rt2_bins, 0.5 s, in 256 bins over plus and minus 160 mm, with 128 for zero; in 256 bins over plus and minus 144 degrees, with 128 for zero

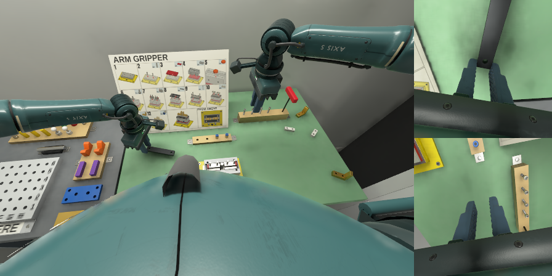R 479 -209 181, 0 0 -100, 100 0 0, 20. L 457 189 27, 0 1 -100, -95 31 0, 20. Base. Head -6 55. Camera 101 -8 563, 57 -6 -82, -11 -99 0

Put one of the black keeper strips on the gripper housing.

0 128 128 128 128 128 128 208 105 86 191 128 128 133 255 128 128 128 128 128
